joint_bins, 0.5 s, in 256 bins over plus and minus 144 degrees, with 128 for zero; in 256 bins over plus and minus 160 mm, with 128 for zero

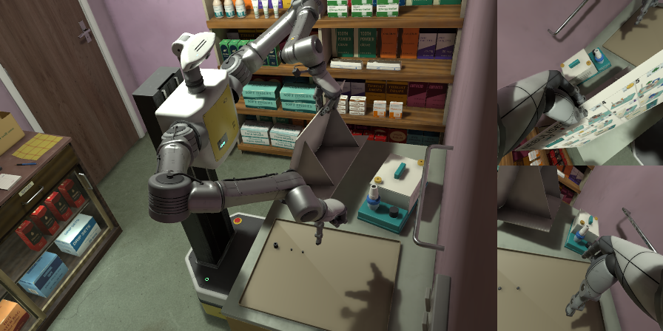R joints 99 82 -106 116 119 -33 -26, 593 -281 178, 0 0 -100, 46 89 0, 73, tips 9 -10 133, 17 111 135, 7 47 81, -11 43 72. L joints 108 71 -79 140 97 -77 82, 469 134 316, -30 5 -95, -94 16 30, 0, tips 17 -43 133, 27 -56 135, 7 -56 135, -11 -46 60. Torso joints 664. Base. Camera 832 -1061 1168, -39 65 -65, 91 37 -18

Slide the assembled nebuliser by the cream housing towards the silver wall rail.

128 128 128 128 128 128 128 179 128 128 128 128 128 128 128 128 128 128 128 128 127 127 127 129 125 128 129 0 128 128 128 128 128 128 128 128 128 128 128 128 128 128 128 128
